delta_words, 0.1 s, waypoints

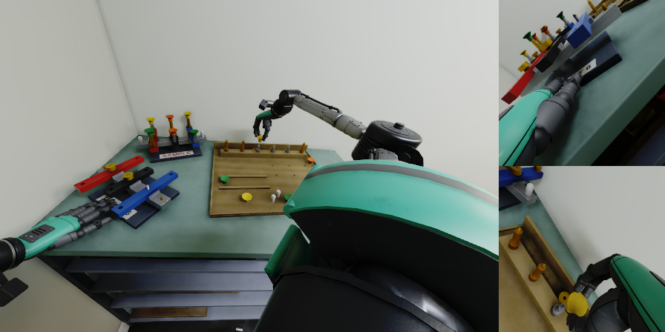R 88 324 690, -1 100 0, -55 0 84, 28, tips 15 25 125, 24 67 126, 7 68 126, -10 42 57, -21 41 52. L -383 474 247, 6 95 32, -26 33 -91, 29, tips 55 -104 74, 27 -143 97, 4 -153 102, -18 -145 97, -39 -121 88. Base. Head -55 31. Camera 1303, 6 58 81, 99 -11 0

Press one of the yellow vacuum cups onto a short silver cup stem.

R down 2 away 1 tipaway 0 close 14t501510498i499495499m500495499r500499501l500500500 L down 2 tipnear 1 close 2t500500500i500501502m501504505r500501501l500500499 B500500500 E501500
